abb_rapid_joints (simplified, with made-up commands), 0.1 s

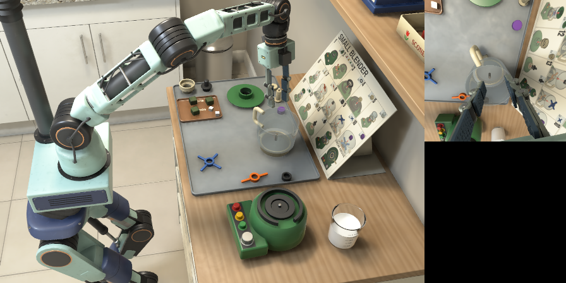R joints 8 46 47 67 -44 81 -76, 630 118 174, 9 -18 -98, 92 39 1, 43. Torso joints 336. Base. Camera 246 -964 1080, 12 71 -70, 99 -16 0
MoveAbsJ [8.4,46.0,46.7,66.8,-43.7,81.3,-76.5], v10, fine, tool0;
g_MoveTo 42.8;
Set_torso [335.5];
Set_base [0.0,0.0,0.0];

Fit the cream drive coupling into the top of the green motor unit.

MoveAbsJ [4.2,47.8,47.7,67.0,-47.6,77.6,-84.4], v400, fine, tool0;
Set_base [0.0,0.2,0.0];
